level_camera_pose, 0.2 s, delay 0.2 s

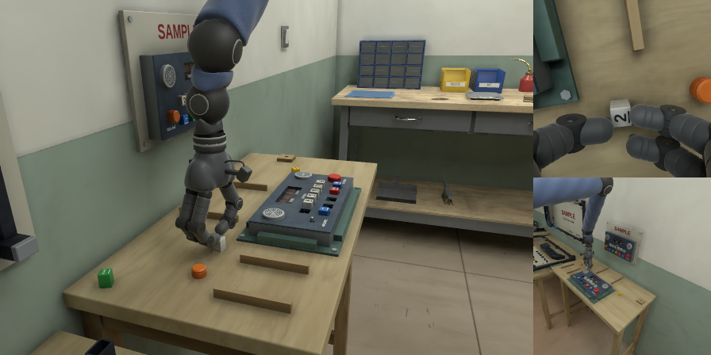R -109 379 704, -1 100 -4, -55 -4 -84, 12, tips 0 -19 159, 15 16 161, -15 15 159. Base. Camera 404, -1 34 94, 100 2 0
R473595426499600496445496416012t500500500i500500500m500500500 B500500500

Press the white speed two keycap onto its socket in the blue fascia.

R473594426499600496445496416000t500503498i500495498m500499499
